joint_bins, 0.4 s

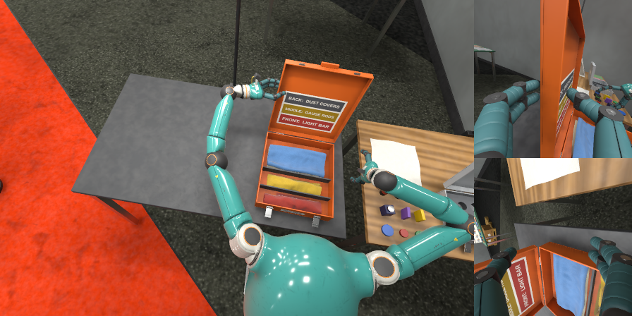R joints 123 87 -65 133 75 -86 -104, 526 -210 162, 64 -1 -77, -77 0 -64, 115, tips 0 -67 145, 12 66 147, -12 65 146. L joints 110 63 -43 44 -33 67 -147, 745 205 319, 39 -92 -6, -91 -39 16, 42, tips 0 30 145, 12 -29 146, -12 -29 147. Torso joints 317. Base. Camera -53 285 1124, 46 5 -89, 19 -98 5

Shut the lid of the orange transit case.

128 128 128 128 128 128 128 232 128 128 128 128 128 128 128 128 128 125 128 130 132 129 126 125 85 128 128 128 128 128 128 128 128 127 128 128 128 128
